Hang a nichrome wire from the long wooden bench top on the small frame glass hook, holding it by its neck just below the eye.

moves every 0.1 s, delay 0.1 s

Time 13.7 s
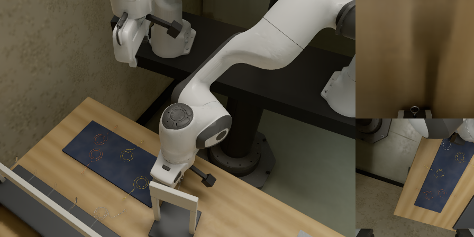C552 R474632405503600495479496402080e498557523 L498711360500600500450500414000e586599410

hold
hold
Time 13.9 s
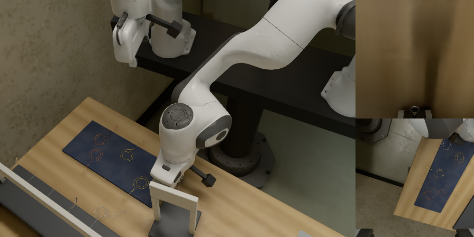C552 R474632405503600495479496402080e498557523 L498711360500600500450500414000e586599410

hold
hold
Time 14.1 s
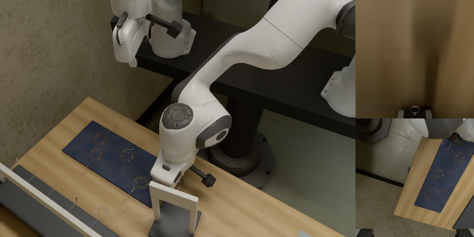C552 R474632405503600495479496402080e498557523 L498711360500600500450500414000e586599410

hold
hold
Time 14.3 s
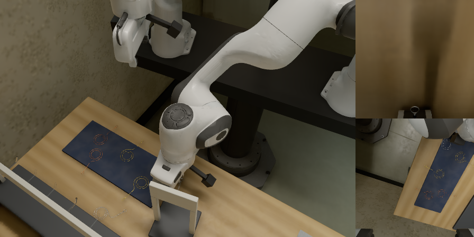C552 R474632405503600495479496402080e498557523 L498711360500600500450500414000e586599410

hold
hold
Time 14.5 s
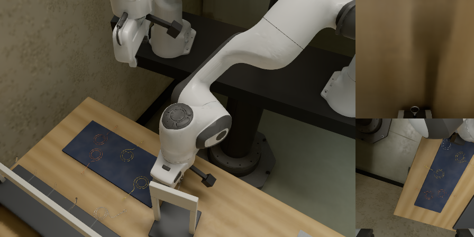C552 R474632405503600495479496402080e498557523 L498711360500600500450500414000e586599410

hold
hold
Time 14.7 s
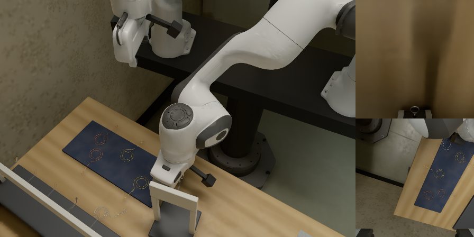C552 R474632405503600495479496402080e498557523 L498711360500600500450500414000e586599410

hold
hold
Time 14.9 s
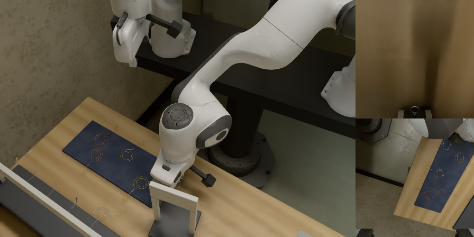C552 R474632405503600495479496402080e498557523 L498711360500600500450500414000e586599410

hold
hold
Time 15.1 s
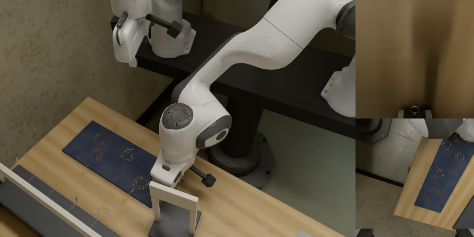C552 R474632405503600495479496402080e498557523 L498711360500600500450500414000e586599410

hold
hold
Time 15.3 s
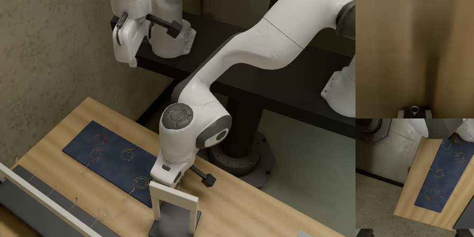C552 R474632405503600495479496402080e498557523 L498711360500600500450500414000e586599410

hold
hold
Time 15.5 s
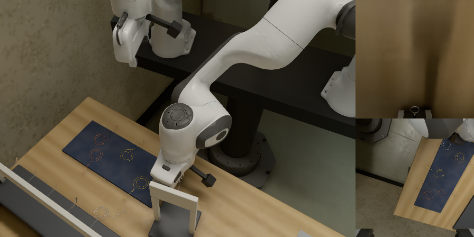C552 R474632405503600495479496402080e498557523 L498711360500600500450500414000e586599410

hold
hold
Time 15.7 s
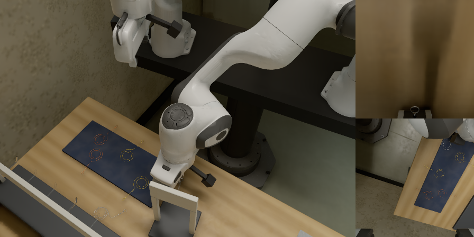C552 R474632405503600495479496402080e498557523 L498711360500600500450500414000e586599410

hold
hold
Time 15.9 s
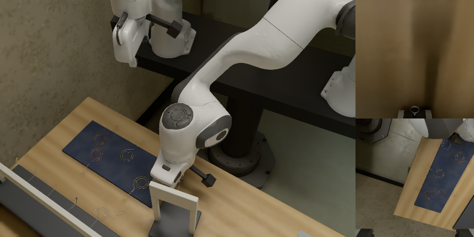C552 R474632405503600495479496402080e498557523 L498711360500600500450500414000e586599410

hold
hold
hold
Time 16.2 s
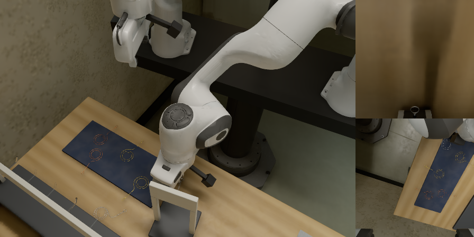C552 R474632405503600495479496402080e498557523 L498711360500600500450500414000e586599410

hold
hold
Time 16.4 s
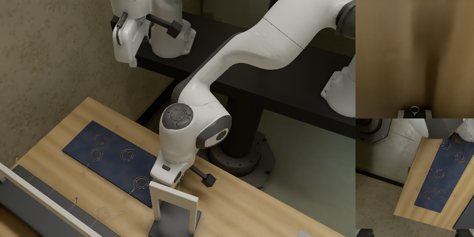C552 R474632405503600495479496402080e498557523 L498711360500600500450500414000e586599410

hold
hold
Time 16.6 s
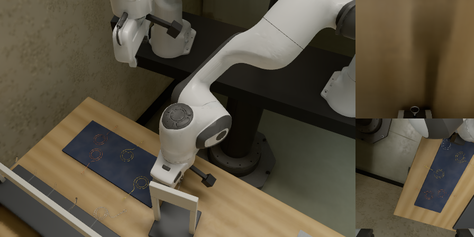C552 R474632405503600495479496402080e498557523 L498711360500600500450500414000e586599410

hold
hold
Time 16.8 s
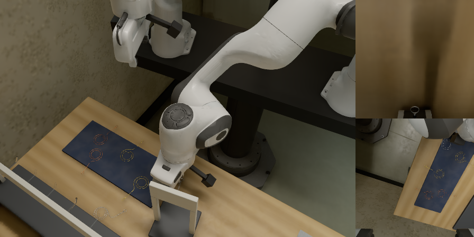C552 R474632405503600495479496402080e498557523 L498711360500600500450500414000e586599410

L500494500
L500486500500501501500
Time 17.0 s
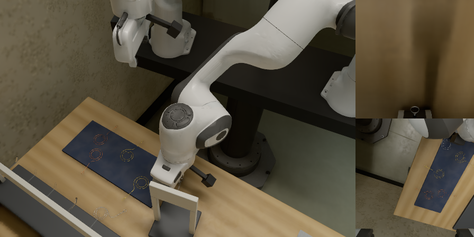C552 R474632405503600495479496402080e498557523 L498711360501600500450500414000e586598411

L501474500498503502500
L503465500497506502500
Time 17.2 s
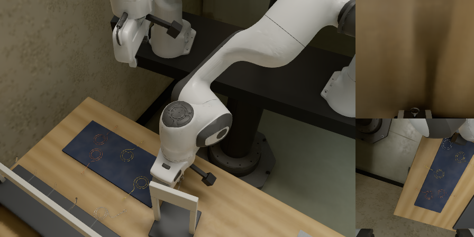C552 R474632405503600495479496402080e498557523 L498706360499600499449499414001e588595411

L504455499493514504500
L507451496488521505500
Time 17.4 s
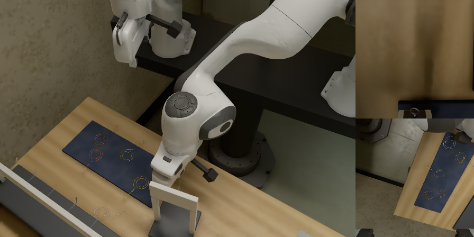C552 R474632405503600495479496402080e498557523 L498698360497600496443495418001e592588413

L508456494485524505500
L507463492483525504500
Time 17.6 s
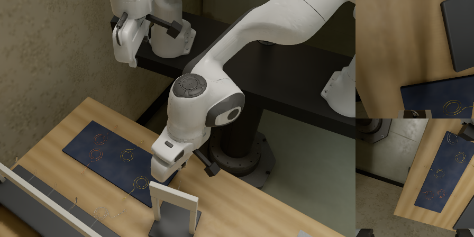C552 R474632405503600495479496402080e498557523 L500686359491599486430484431001e598581416

L506470488482525502500
L504472486481524500500
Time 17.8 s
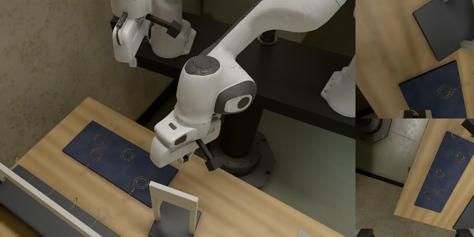C552 R474632405503600495479496402080e498557523 L502679357484596475418473449001e602576419

L503476485480523497500
L502479484479523494500
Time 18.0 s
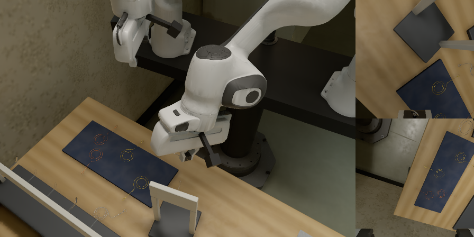C552 R474632405503600495479496402080e498557523 L503673353479591464410468470001e604574420

L501483483479521490500e499498509
L499485484480519488500e496501509
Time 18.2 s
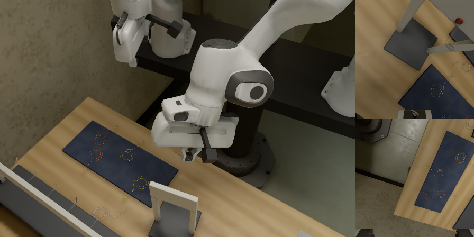C552 R474632405503600495479496402080e498557523 L503668350477586454405470492001e605573422

L496490485483516487500
L496496484487513487500
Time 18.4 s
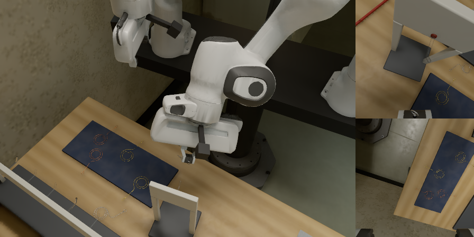C552 R474632405503600495479496402080e498557523 L503665347478580445403480510001e603574423

L495502483491509489500
L494505484494505493500
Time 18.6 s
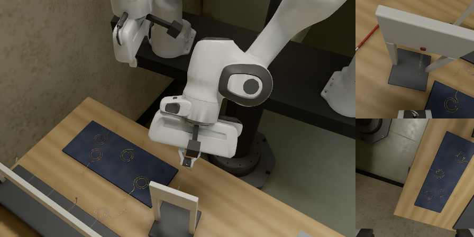C552 R474632405503600495479496402080e498557523 L502665343480577440403491521001e601576422

L495506487497502497500
L497504492499501499500
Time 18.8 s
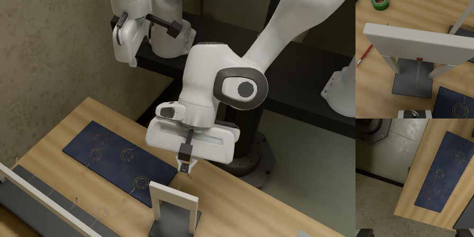C552 R474632405503600495479496402080e498557523 L500666339482576438403497524001e599578421

L498501496
hold
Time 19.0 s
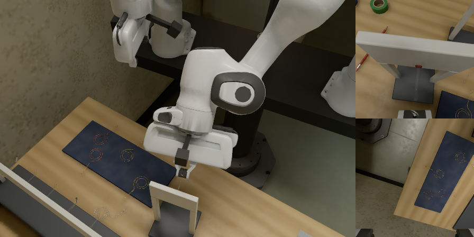C552 R474632405503600495479496402080e498557523 L500667338482576437403497525001e599579420

hold
hold
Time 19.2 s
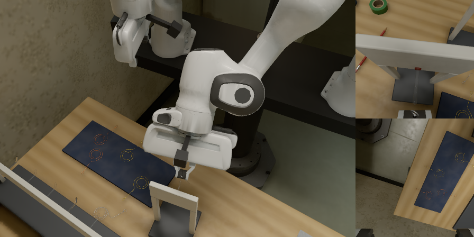C552 R474632405503600495479496402080e498557523 L500667338482576437403497524001e598579420

hold
L501500500501499497500
L501500500502499493500
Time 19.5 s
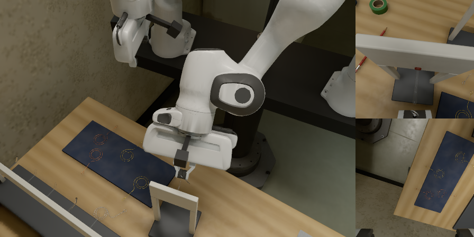C552 R474632405503600495479496402080e498557523 L500667338482576437403498524001e598579420

L501500500503500489500
L502500500503500486500
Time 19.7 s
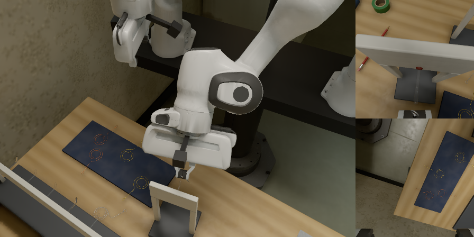C552 R474632405503600495479496402080e498557523 L500667338488578439403504524001e598579420

L502500500504500485500
L501501500505500486500
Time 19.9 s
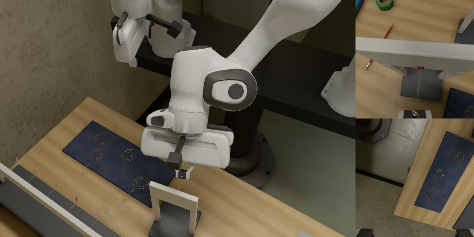C552 R474632405503600495479496402080e498557523 L500667337497581441404514524001e597581419

L501501499504500488500
L501501499503500491500
